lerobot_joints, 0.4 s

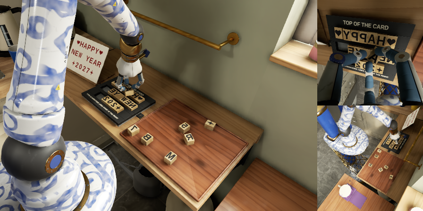R joints -19 22 2 113 18 36 122, 470 213 88, 9 25 -96, -41 -87 -27, 24, tips 0 -16 145, 20 8 146, -20 9 147. Torso joints 583. Base. Camera 20 -359 605, 57 51 -65, 69 -72 4
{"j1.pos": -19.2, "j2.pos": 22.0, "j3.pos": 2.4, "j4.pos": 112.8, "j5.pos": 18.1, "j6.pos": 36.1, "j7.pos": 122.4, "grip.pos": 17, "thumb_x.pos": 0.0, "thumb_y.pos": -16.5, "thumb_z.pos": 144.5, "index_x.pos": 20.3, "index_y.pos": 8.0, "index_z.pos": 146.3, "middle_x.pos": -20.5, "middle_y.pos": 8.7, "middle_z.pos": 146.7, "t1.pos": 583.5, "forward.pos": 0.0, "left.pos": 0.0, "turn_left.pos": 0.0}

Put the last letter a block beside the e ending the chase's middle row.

{"j1.pos": -22.3, "j2.pos": 29.0, "j3.pos": 10.9, "j4.pos": 105.4, "j5.pos": 19.0, "j6.pos": 37.1, "j7.pos": 110.4, "grip.pos": 7, "thumb_x.pos": 0.0, "thumb_y.pos": -16.3, "thumb_z.pos": 144.5, "index_x.pos": 12.5, "index_y.pos": 6.7, "index_z.pos": 143.9, "middle_x.pos": -12.4, "middle_y.pos": 7.3, "middle_z.pos": 144.1, "t1.pos": 583.4, "forward.pos": 0.0, "left.pos": 0.0, "turn_left.pos": 0.0}
